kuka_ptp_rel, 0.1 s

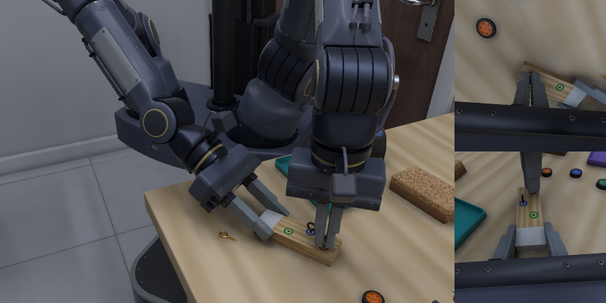R joints -30 61 17 95 111 12 22, 406 297 18, 13 86 -50, 99 -14 1, 39. L joints -12 22 -38 98 -6 57 169, 426 380 39, -1 0 -100, 17 -99 0, 3. Torso joints 380. Camera 867 448 432, -77 -37 -52, -44 90 0

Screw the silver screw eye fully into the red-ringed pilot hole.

R: GRIP(0.0)
L: PTP_REL {A1 1.57, A2 -0.41, A3 2.15, A4 0.01, A5 -1.13, A6 0.08, A7 -9.55}
L: GRIP(0.0)
